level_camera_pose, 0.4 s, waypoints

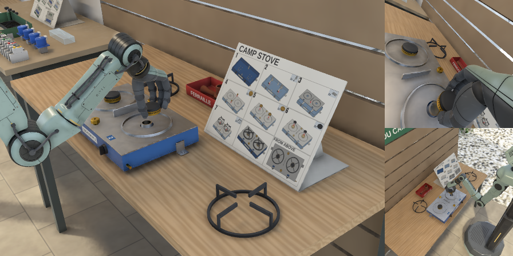R -168 619 1298, 1 100 1, 38 -1 92, 49, tips 19 22 148, 28 90 150, 5 90 150, -16 84 146. Base. Camera 1558, -3 47 88, 100 6 0
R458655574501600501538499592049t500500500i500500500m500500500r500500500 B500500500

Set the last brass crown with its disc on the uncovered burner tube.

R456655572500600500542500591035t501523495i499486497m501491498
